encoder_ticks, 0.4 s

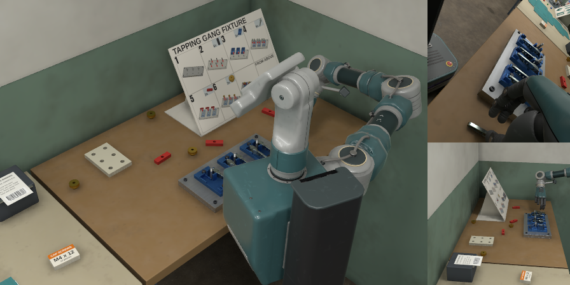R joints 95 60 -110 73 137 -85 -108, 504 -310 47, -1 5 -100, -38 92 5, 16, tips 15 31 124, 24 62 125, 6 63 125, -10 40 66, -21 39 60. Torso joints 604. Base. Camera -713 475 1159, 72 -30 -62, -38 -92 0
3131,2727,795,2873,3601,1075,823,16,15,31,124,24,62,125,6,63,125,-10,40,66,-21,39,60,604,0,0,2048

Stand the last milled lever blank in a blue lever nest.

3124,2726,795,2871,3597,1080,818,16,15,31,124,24,62,125,6,63,125,-10,41,66,-21,39,60,604,0,0,2048
